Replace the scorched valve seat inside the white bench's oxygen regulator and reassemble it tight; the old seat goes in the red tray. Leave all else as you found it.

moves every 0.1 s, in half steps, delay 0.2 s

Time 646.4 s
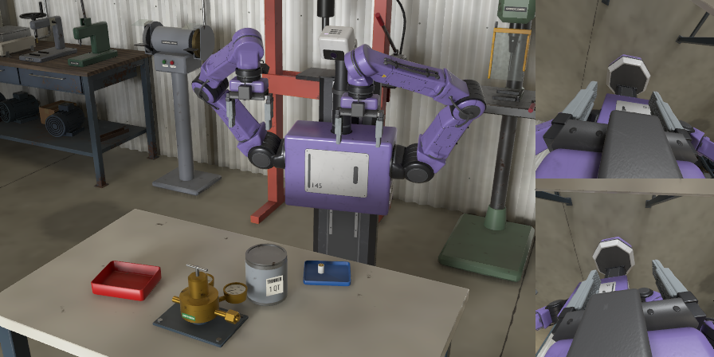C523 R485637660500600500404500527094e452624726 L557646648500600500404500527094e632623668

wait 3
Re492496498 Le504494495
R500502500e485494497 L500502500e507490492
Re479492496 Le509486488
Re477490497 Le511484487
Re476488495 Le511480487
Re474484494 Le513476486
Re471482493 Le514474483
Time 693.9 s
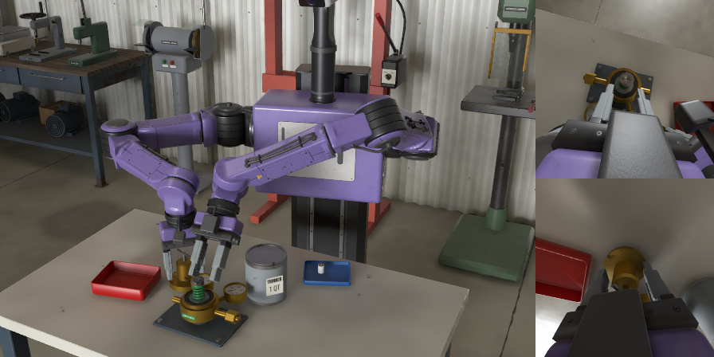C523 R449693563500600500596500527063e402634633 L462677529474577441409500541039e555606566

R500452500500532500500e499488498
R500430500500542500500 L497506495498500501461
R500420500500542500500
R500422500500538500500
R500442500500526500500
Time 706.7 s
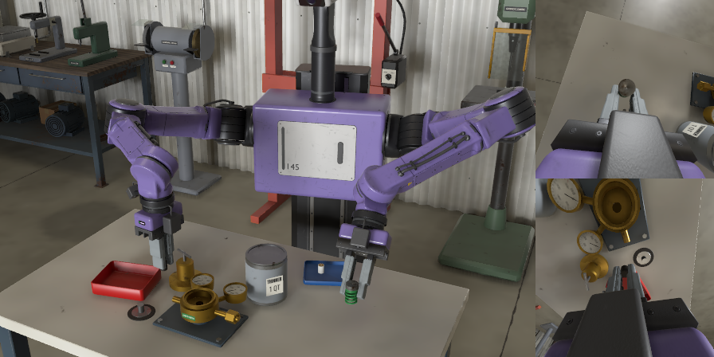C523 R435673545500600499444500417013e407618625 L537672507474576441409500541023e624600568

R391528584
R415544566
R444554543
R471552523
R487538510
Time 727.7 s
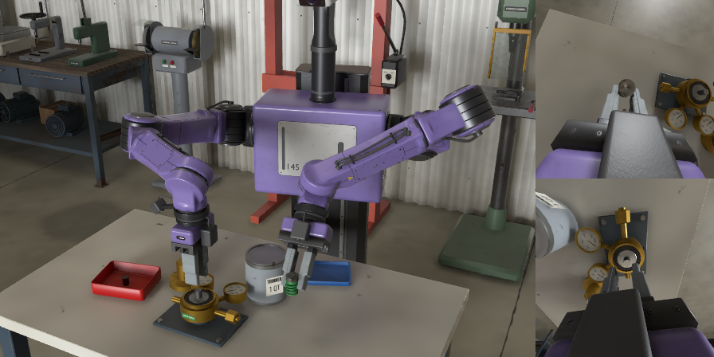C523 R459671530500600500469500405041e420620604 L503671515474576441408500540023e594597561

R454510643500446500500 L356492537
R457516641502444499500 L357494536
R464520623503444501500 L364494535
R470524599503446501500 L373496534
R481526565503452501500 L397510528
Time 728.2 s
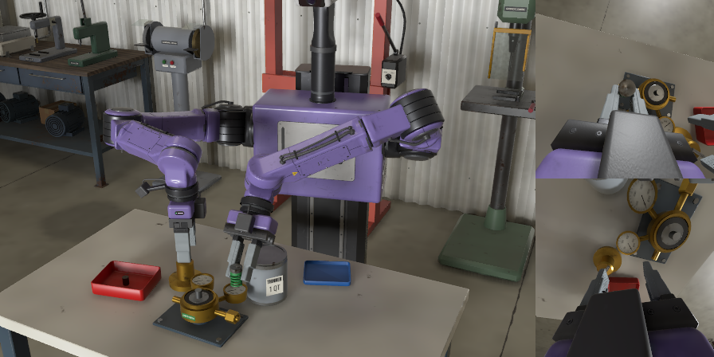C523 R451672555500600499505499400063e405623626 L476670522474577441409500540023e569600563

R490522535503452501500 L426524519
R497516515503432501500e494522510 L457530510
R502508503500404500500e498522501 L480526502
R503504501500380500500e500526496
R501500502500368500500
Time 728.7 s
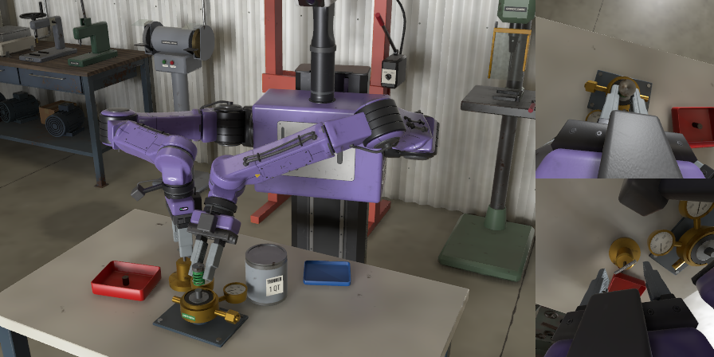C523 R449676563500600500544500410063e402627633 L461674526474576441409500541023e555605566

R501500502500362500500
R500500500500360500500
R500500500500360500500e499520498
R500500500500360500500
R500500500500360500500
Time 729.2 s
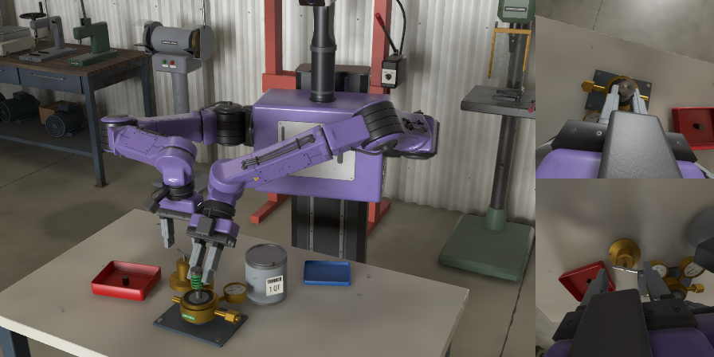C523 R449676563500600500597500478063e402631632 L461674526474576441409500541023e555606566

R500500500500368500500e503522496
R500500500500402500500
R501500502500442500500
hold
hold
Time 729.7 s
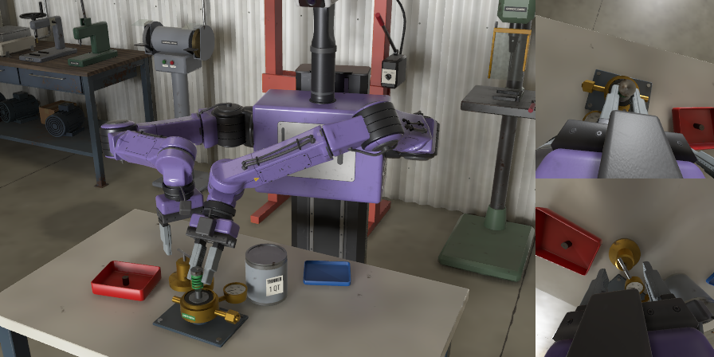C523 R449676563500600500586500552063e402635632 L461674526474576441409500541023e555606566

hold
hold
L502510499
L502520499
L502528499
L502530499
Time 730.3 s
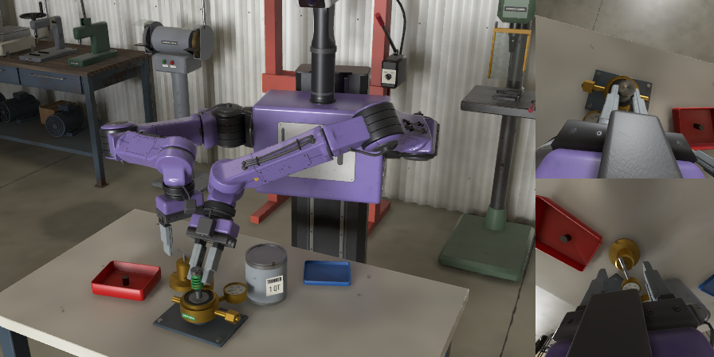C523 R449676563500600500584500555063e402635632 L461675526474576441409500541023e555607566

L502526499
L500520500
L501512502
hold
hold
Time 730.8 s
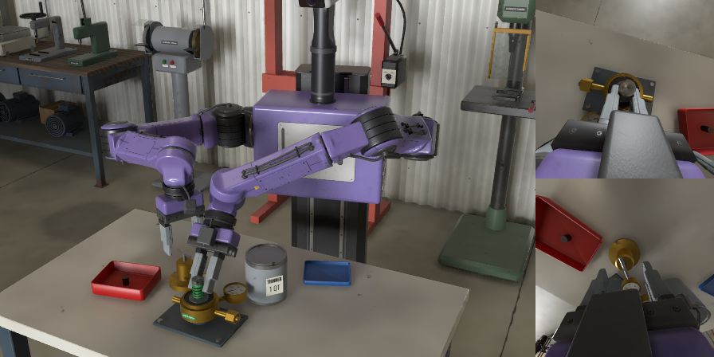C523 R449676563500600500584500555063e402635632 L461680526474576441409500541023e554609566

hold
hold
R499504498500486500500 L500504500502500499515
R501506497500474500500
R501510497500460500500
R502512499500454500500 L500500500
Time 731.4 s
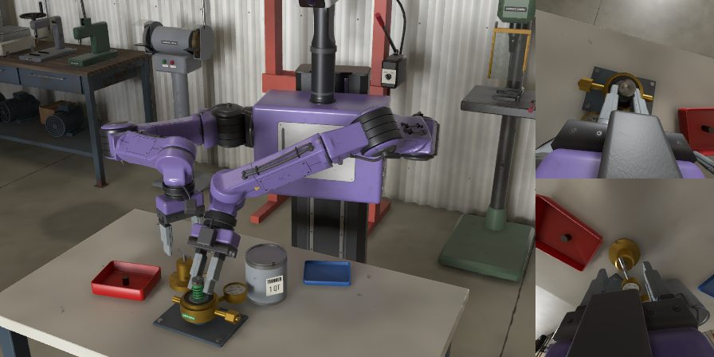C523 R449676563500600500581500559063e402635632 L461680526474576441409500541038e554609566

R500514500500450500500 L504492507
R500518500500452500500e501522502 L509480516
R500530500500464500500 L518456531
R500546500500478500500 L529436543
R502568503 L548416542
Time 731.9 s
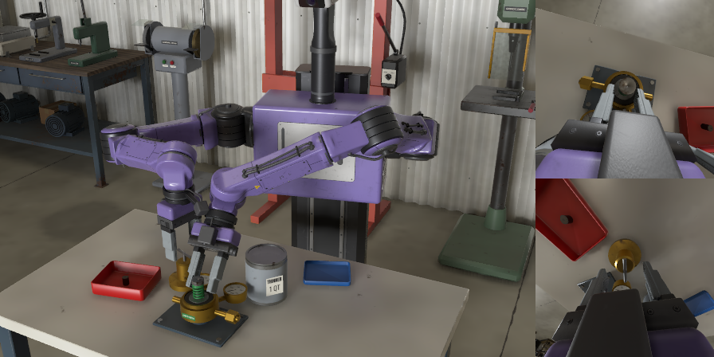C523 R448679563501600499560500580063e402638632 L462679528474576441409500541038e555607566

R499582503 L572402531
R491588505 L595384514
R488588511518504508460 L609370494
R495570516514498513460 L607384475
R500528504505498513460 L597430485
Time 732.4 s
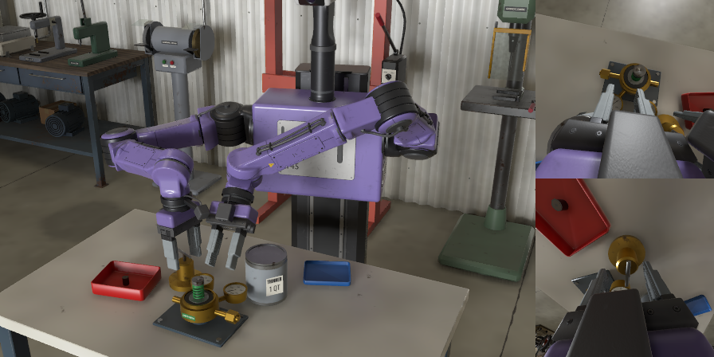C523 R449688563505600498557499582052e402642635 L475663532475573436409505541038e567592567

R499514503504500507490 L568456487
R498514501503500505490 L541474491
R498514501502500503490 Le529502498
hold
hold
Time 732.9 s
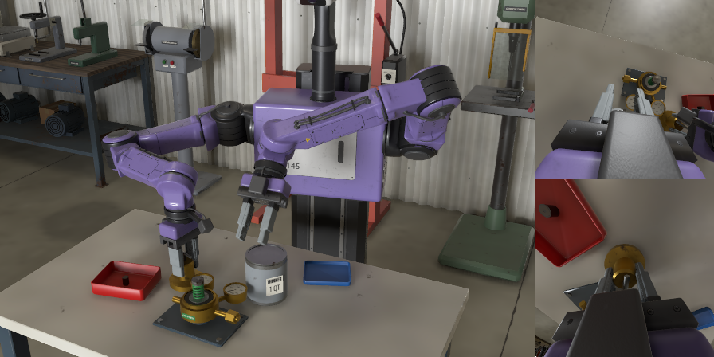C523 R449690563502600499556500583039e402642633 L489653530474576441409500541038e583588566

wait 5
L498500497
hold
L497502495
L498502497
hold
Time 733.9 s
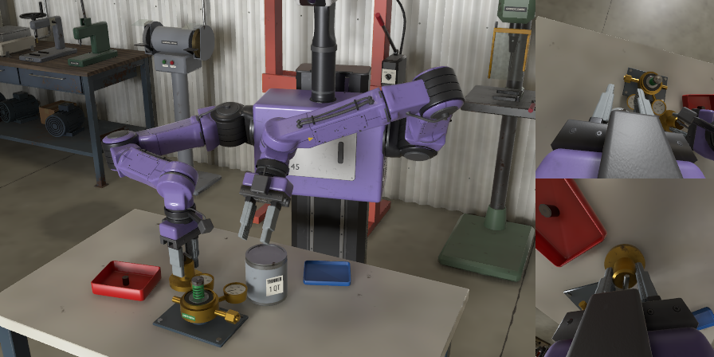C523 R449690563502600499556500583039e402643633 L489653530474576441409500541038e584589566

hold
R498502501
R498488501
R498458501
R499424498
R505390488
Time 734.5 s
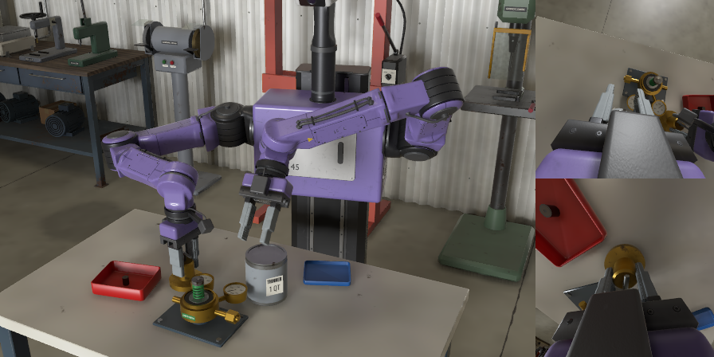C523 R449690563501600500556500583039e402642633 L489654530474577441409500541038e584589566

R510372476e511456462
R518374454e520452438
R525382429
R531400405
R538412387
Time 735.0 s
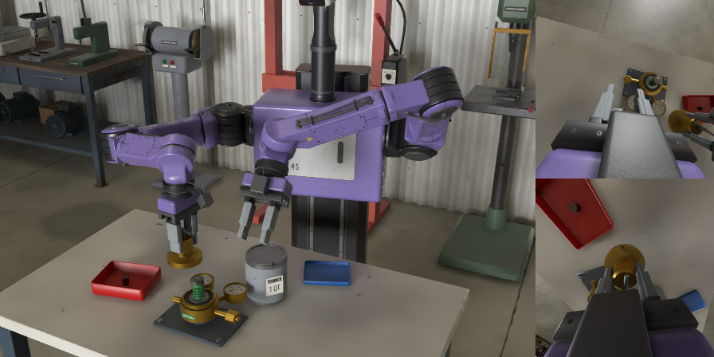C523 R450669558500600500556499583039e405634625 L489653530474577441409500541038e584589566

R542424378
R544432374
R543450380498500501500e591476404
R538474392e587492417
R529510424
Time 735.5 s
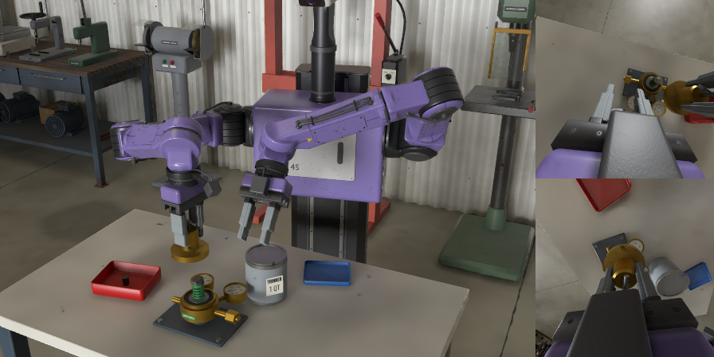C523 R457656535500600501556499583039e419625605 L489653530474577441409500541038e584589566

R517544456
R506568483
R500576496
R498572501
R501562502
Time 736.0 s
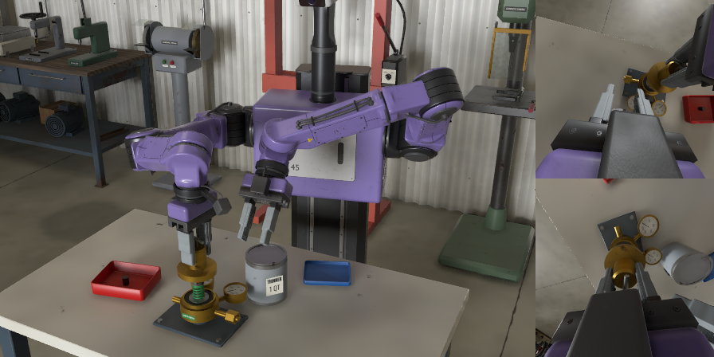C523 R461663525500600500556500583039e426631598 L489653530474577441409500541038e584589566

R501546502
R501530502
R501514502
hold
hold
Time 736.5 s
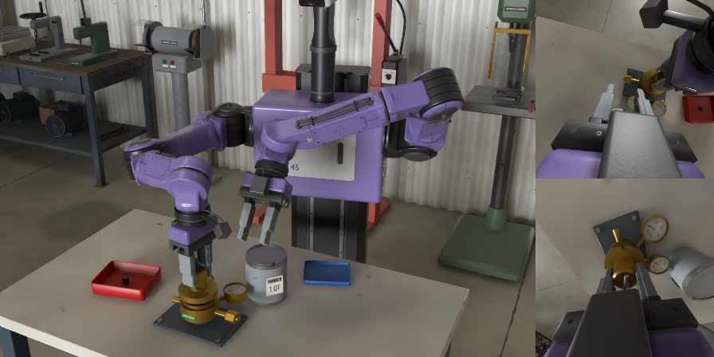C523 R461673525500600500556500583039e425636599 L489654529474577441409500541038e584589566

hold
hold
hold
R502494503
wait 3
R501494502
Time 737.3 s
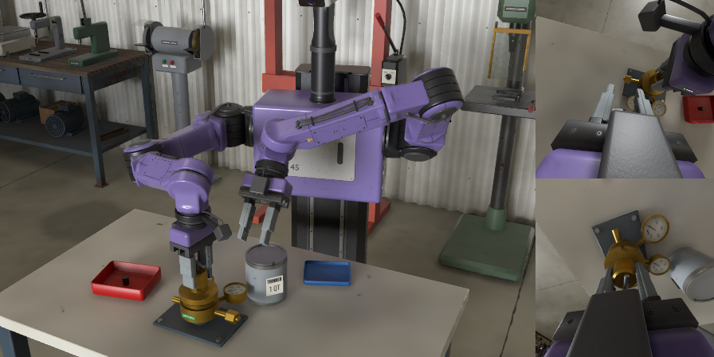C523 R461673525500600500556500583039e425636599 L489654529474577441409500541038e584589566

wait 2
R500500500
R500506500
R500512500e503518498
R502510499e503514498
R503506501
hold
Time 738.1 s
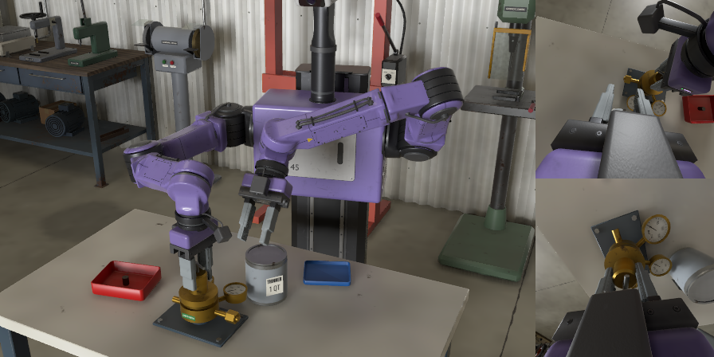C523 R461675525500600500556500583038e425638599 L489653529474577441409500541038e584589566

R501498502
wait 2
R501498502499544498500
R501498502499588498500
R501498502500626500500e495474503
R501498502500642500500
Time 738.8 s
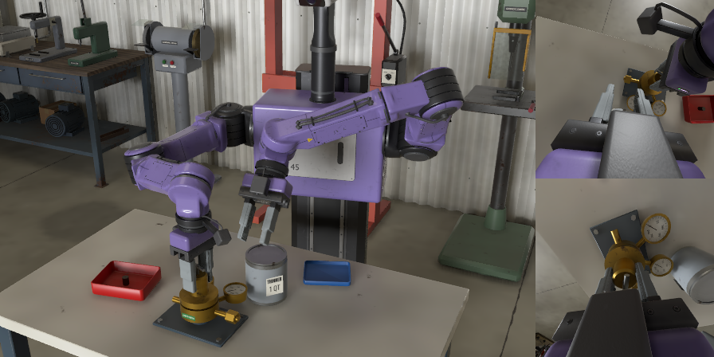C523 R461675525500600500568500573039e425637599 L489654530474577441409500541038e584589566

R501498502500648500500
R501498502498650501500
R501498502498650501500e496464505
R501498502498650501500
R501498502498650501500
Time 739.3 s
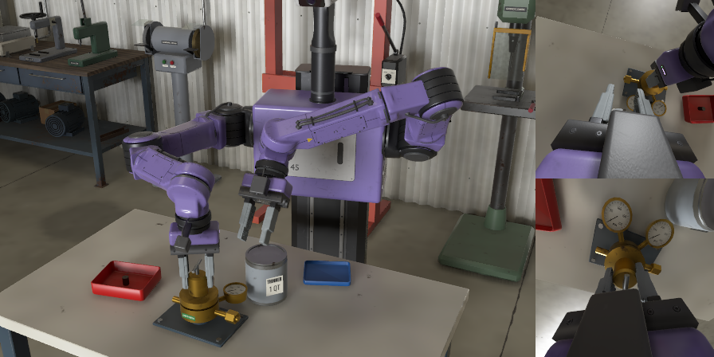C523 R461675525500600500599500486039e424630600 L489654530474577441409500541038e584589566

R501498502498650501500e501466502
R501498502498650501500
R501498502500650500500
R501498502500650500500e504466503
R501498502500650500500
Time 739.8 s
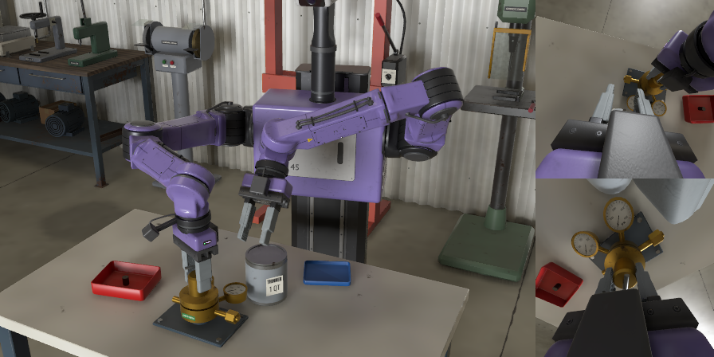C523 R461676525500600500543500410039e424623600 L489654530474577441409500541038e584589566

R501498502500652500500
R501498502500652500500e508464502
R501498502500652500500
R501496502500650500500
R501496502500650500500e513464502
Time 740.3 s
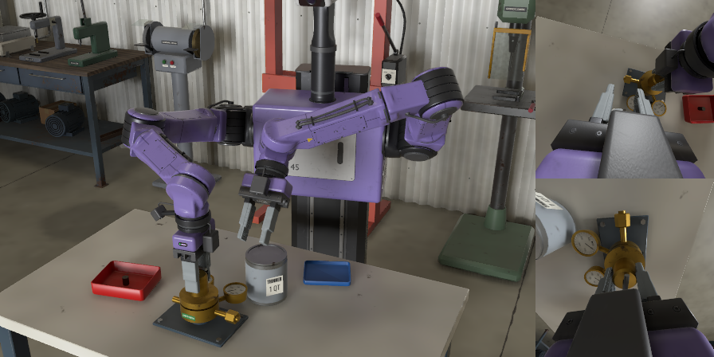C523 R461676525500600500447500415039e425616601 L489654530474577441409500541038e584589566

R501496502500650500500
R501496502500650500500
R501496502500650500500e517462502
R501496502500650500500
R501496502500650500500
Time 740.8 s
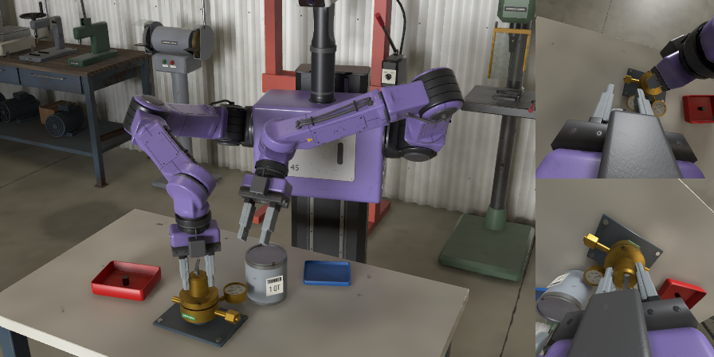C523 R461676525500600500400500497039e428609602 L489654530474577441409500541038e584589566

R501496502500650500500e524460502
R501496502500650500500
R501496502500650500500
R501496502500650500500e531462501
R501496502499652498500
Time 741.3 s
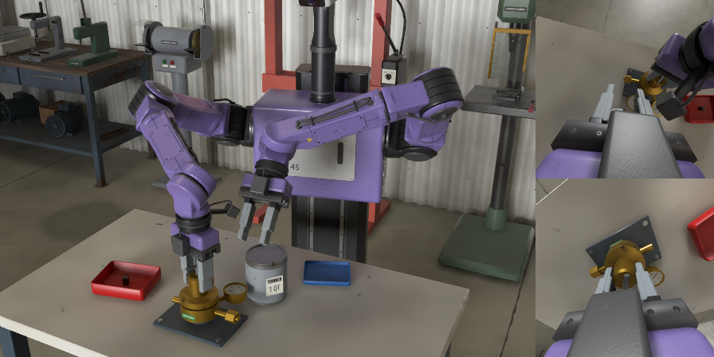C523 R461676525500600500443500582039e433601602 L489654530474577441409500541038e584589566

R501496502499652498500
R501496502499650498500
R501496502500642500500e562454500
R501496502500606500500
R501496502500564500500
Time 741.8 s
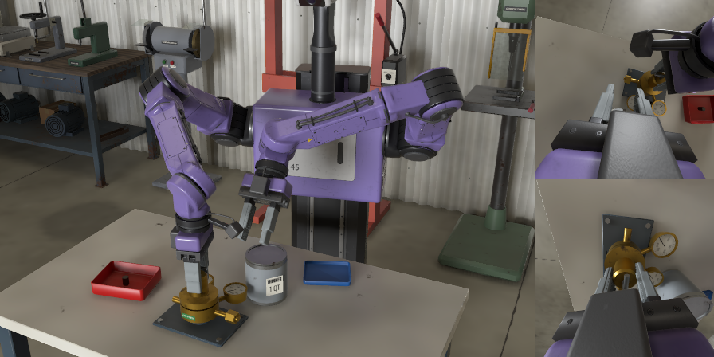C523 R461676525500600500545500589039e440593602 L489654530474577441409500541038e584589566

hold
hold
hold
hold
R501500502500478500523e511492499
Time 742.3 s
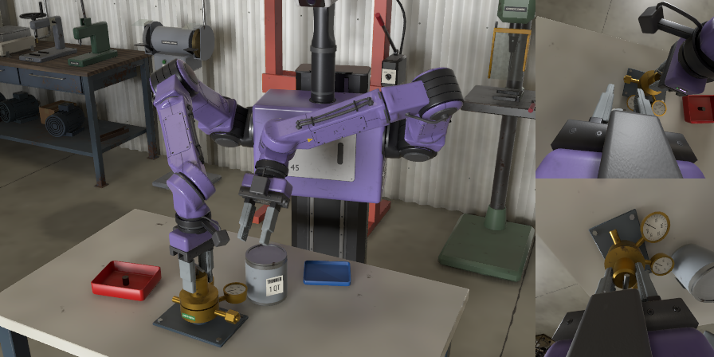C523 R461676525500600500561500579039e445591602 L489654530474577441409500541038e584589566

R501500502500452500500
R501500502500412500500
R500502500500380500500
R499502498500358500500e457530501
R497500499500348500500
R500498500500346500500
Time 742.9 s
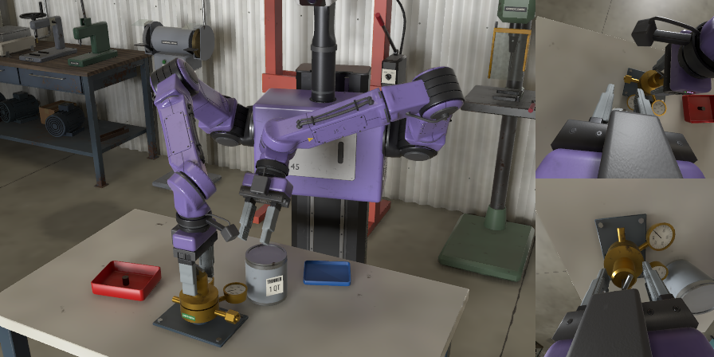C523 R461676525500600500511500599062e442592602 L489653530474577441409500541038e584589566

R500498500500344500500e457540501
R500498500500344500500
R500498500500344500500e459544500
R498500501500344500500
R500500500500344500500e465546499
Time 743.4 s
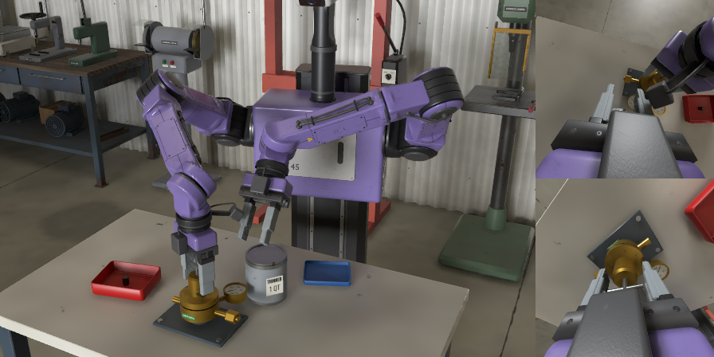C523 R461676525500600500421500561062e434599602 L489653530474577441409500541038e584589566

R500500500500344500500
R500500500500344500500
R500500500500344500500e477542499
R500500500500344500500
R500500500500344500500
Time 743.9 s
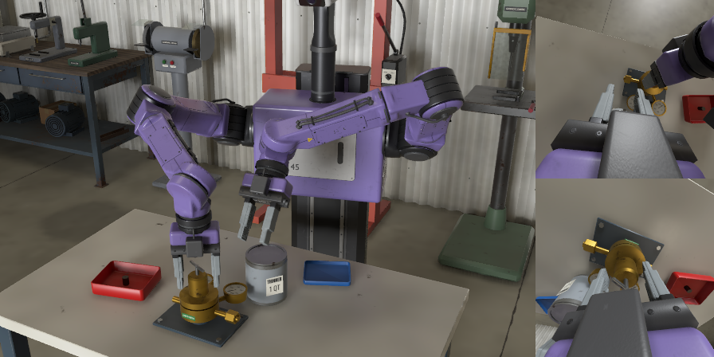C523 R461675525500600500404500473062e429607602 L489653530474577441409500541038e584589566

R500500500500344500500e481542499
R500500500500344500500
R500500500500344500500
R500500500500344500500e487542498
R500500500500344500500
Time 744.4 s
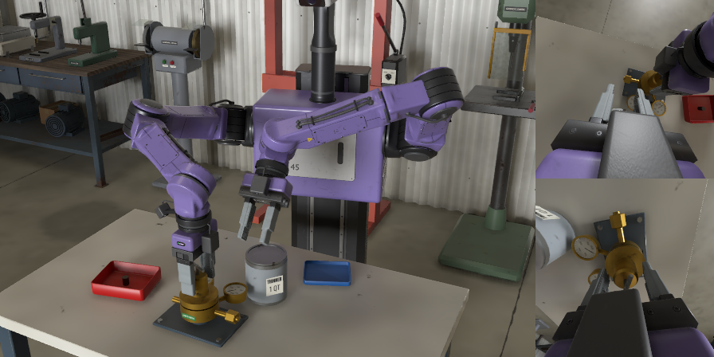C523 R461676525500600500474500403062e426615601 L489653530474577441409500541038e584589566

R500500500500344500500
R500500500500344500500e491542500
R500500500500344500500
R500500500500344500500
R500500500500342500500e496542497
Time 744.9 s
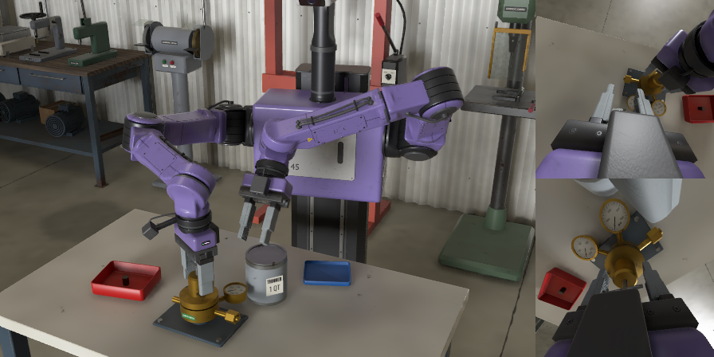C523 R461676525500600500569500428062e424622600 L489654530474577441409500541038e584589566

R500500500499342498500
R501500502499342498500
R500500500500344500500e501542497
R500500500500344500500e503548496 Le500504500
R500500500500352500500
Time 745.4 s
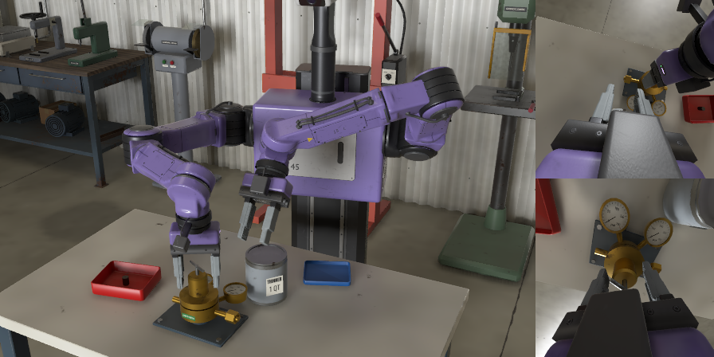C523 R461675525500600500597500523062e423630600 L489653530474577441409500541038e584589566

R500500500500390500500
hold
R500500500500472500500
R500500500500490500460
R500500500500498500460
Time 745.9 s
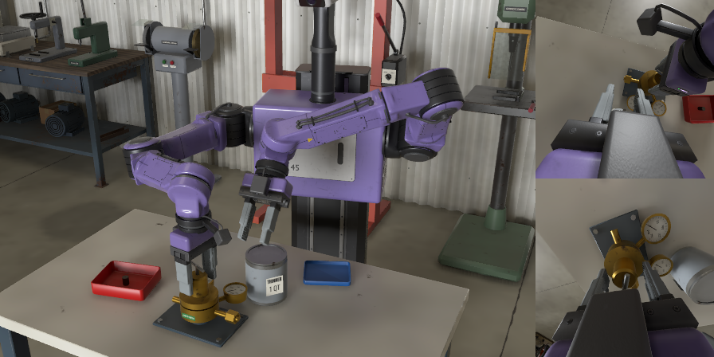C523 R461676525500600500552500585062e424635599 L489653530474577441409500541038e584589566

R500500500500500500460
R501500502500500500490
R501500502500508500490
R501500502500544500490e498494501
R501500502500588500500
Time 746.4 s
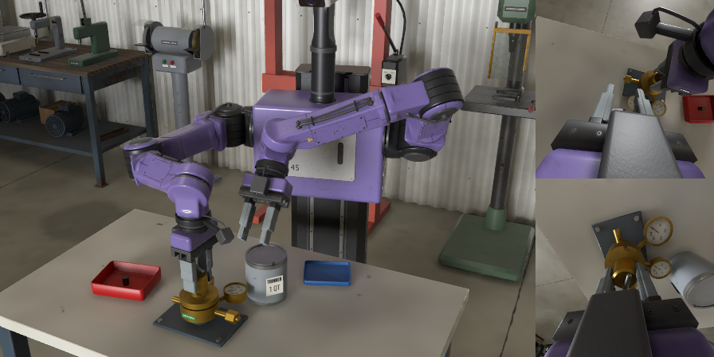C523 R461676525500600500552500586039e424635599 L489653530474577441409500541038e584589566

R501500502500624500500e497476502
R501500502500644500500
R501500502500650500500
R501500502500652500500e497468504
R501500502500652500500
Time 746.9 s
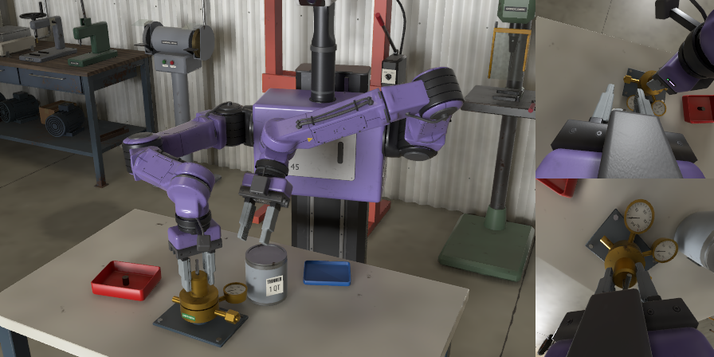C523 R461676525500600500595500530039e424630600 L489653530474577441409500541038e584589566

R501500502500652500500
R501500502500652500500e502462503
R501500502500652500500
R501500502500652500500e503464505
R501500502500652500500
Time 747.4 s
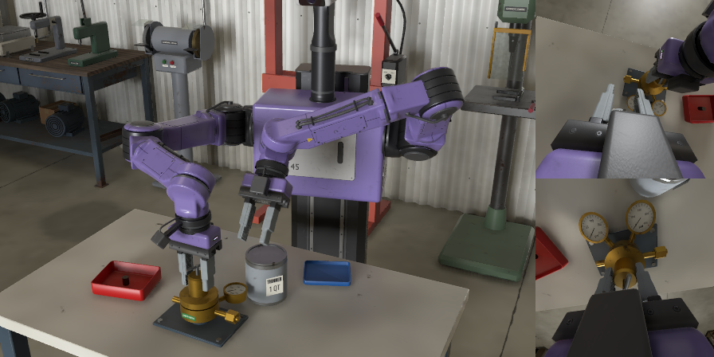C523 R461676525500600500577500436039e424624600 L489654530474577441409500541038e584589566

R501500502500652500500e506464503
R501500502500652500500
R501500502500652500500e508468502
R501500502500652500500
R501500502500652500500
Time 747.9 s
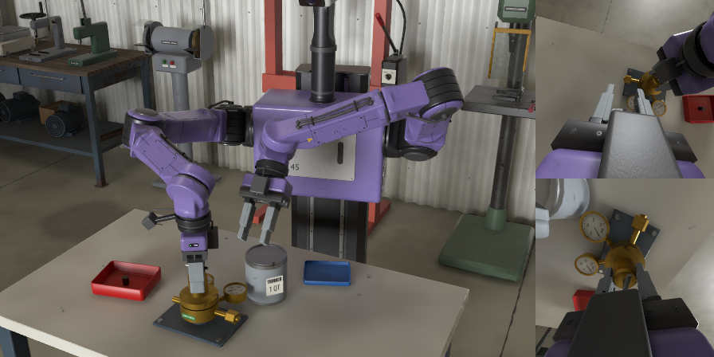C523 R461676525500600500488500401039e425616601 L489653530474577441409500541038e584589566

R501502502500652500500e514462504
R501502502500652500500
R501502502500652500500e515464503
R501502502500652500500
R501502502500652500500e520462503
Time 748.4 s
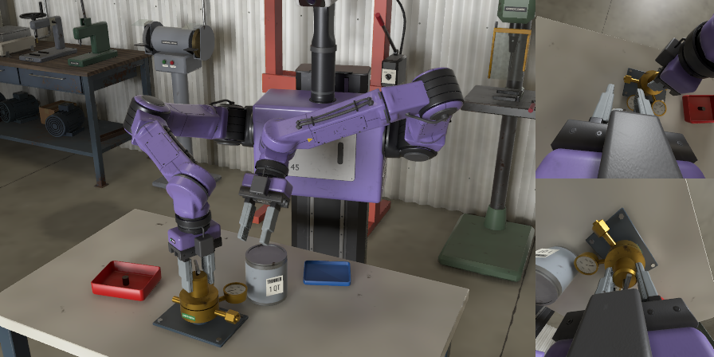C523 R461676525500600500410500457039e428609601 L489653530474577441409500541038e584589566

R501502502500652500500
R501502502500652500500e524462502
R501502502500652500500
R501502502500652500500
R501502502500652500500e535462501
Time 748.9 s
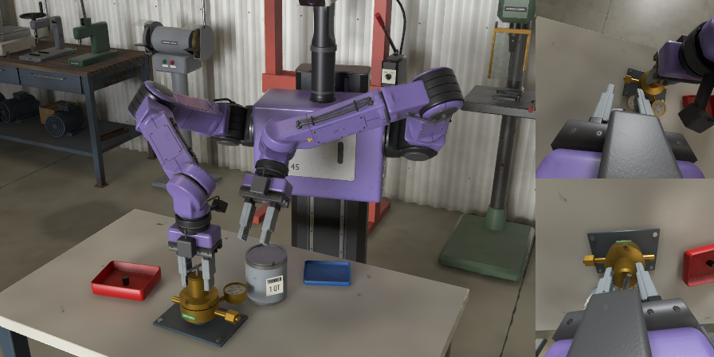C523 R461676525500600500415500553039e432602602 L489653530474577441409500541038e584589566

R501502502500652500500
R501502502500652500500e538466502
R501502502500652500500
R501502502500650500500
R501502502500644500500
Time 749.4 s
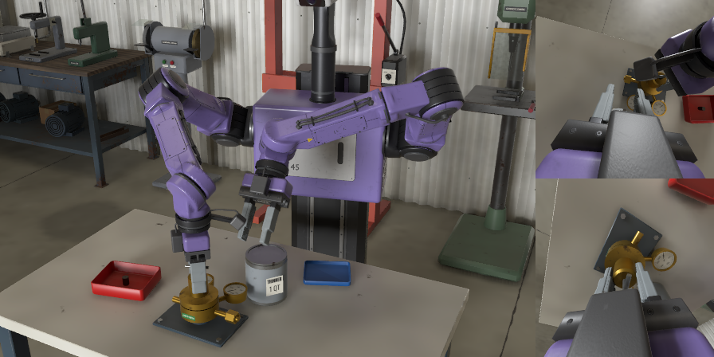C523 R461676525500600500499500600039e439594602 L489653530474577441409500541038e584589566

R501502502500606500500e550468500
R501502502500564500500
hold
hold
hold
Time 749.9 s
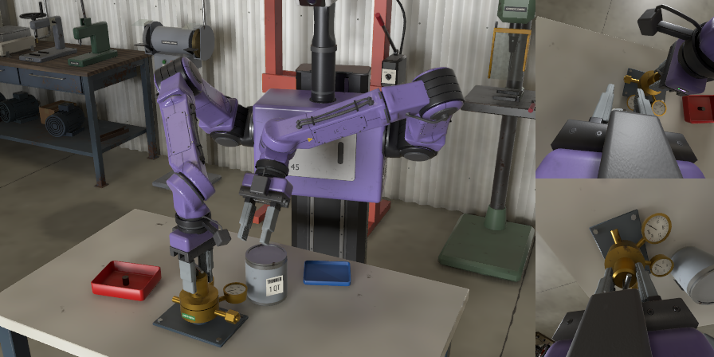C523 R461676525500600500560500580039e447589602 L489653530474577441409500541038e584589566

hold
R501502502500476500522
R501502502500450500500
R501502502500410500500
R500498500500380500500e460524502
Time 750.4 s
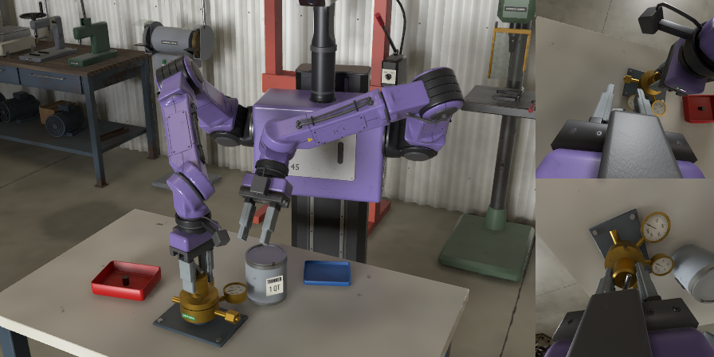C523 R461676525500600500555500584061e447589602 L489653530474577441409500541038e584589566

R500498500500360500500
R500498500500350500500e450538500
R499498498498346501500
R500500500498344501500e453542499
R500500500500344500500
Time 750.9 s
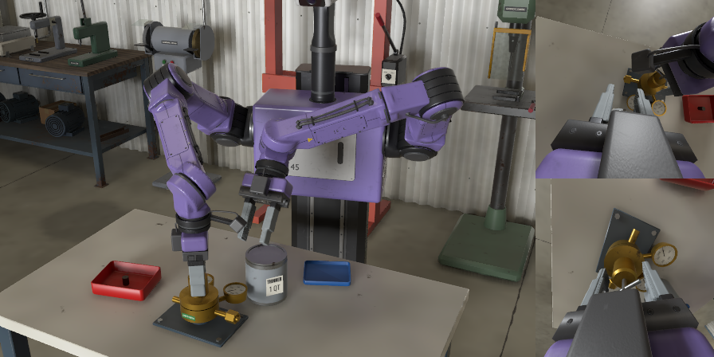C523 R461676525500600500471500596061e439595602 L489653530474577441409500541038e584589566

R500500500500344500500
R498500501500344500500e465542499
R500500500500344500500
R500500500500344500500e469546497
R500498500500344500500
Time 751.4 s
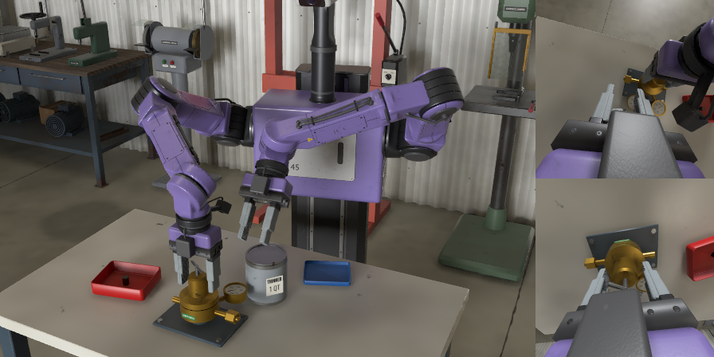C523 R461676525500600500403500524061e432602602 L489653530474577441409500541038e584589566

R500500500500344500500e474544498
R500500500500344500500
R500500500498344501500e478544498
R500500500498344501500
R500500500500344500500
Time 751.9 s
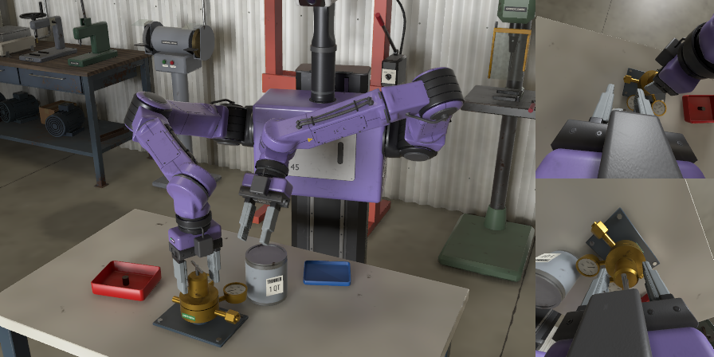C523 R461676525500600500429500429061e427610601 L489653530474577441409500541038e584589566

R498500501500344500500e486542496
R500500500500344500500
R500500500500344500500
R500500500498342501500e490540499
R500500500498342501500
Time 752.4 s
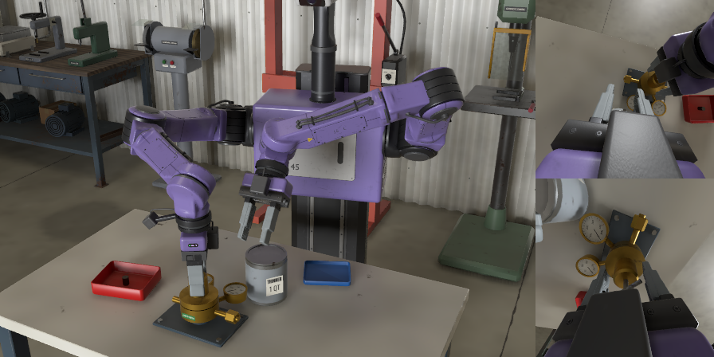C523 R461676525500600500534500406061e425618601 L489653530474577441409500541038e584589566

R500500500500344500500e494546497
R500500500500344500500
R500500500500344500500
R500500500500344500500e497538499
R500500500500344500500
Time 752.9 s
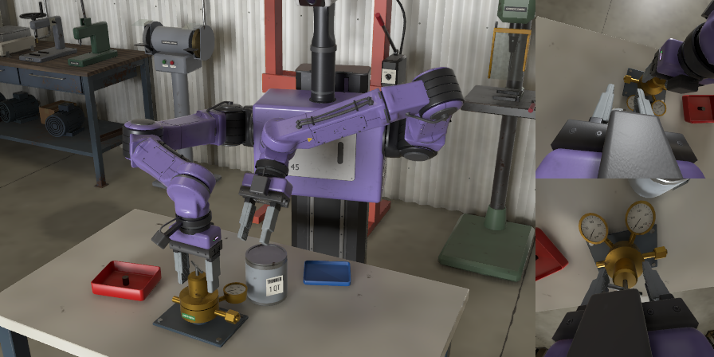C523 R461676525500600500596500472061e423625600 L489653530474577441409500541038e584589566

R500500500500344500500e501540497
R500500500500344500500
R500502500500350500500e503540496 Le500498500
R500500500500388500500
hold
